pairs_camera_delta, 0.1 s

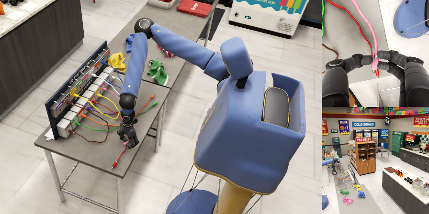R -204 220 1815, -9 70 71, 76 51 -40, 8, tips 0 -16 157, 15 13 159, -15 16 160. Base. Camera 1547, 8 -70 -71

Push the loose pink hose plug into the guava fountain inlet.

position x=+38 y=-48 z=+11 rotation rx=-0.8 ry=+6.8 rz=+5.8 grip=-8 thumb thumb_x=+0 thumb_y=+22 thumb_z=-16 index index_x=+0 index_y=-18 index_z=-10 middle middle_x=+0 middle_y=-22 middle_z=-12 | base forward=+0 left=+0 turn_left=+0.0
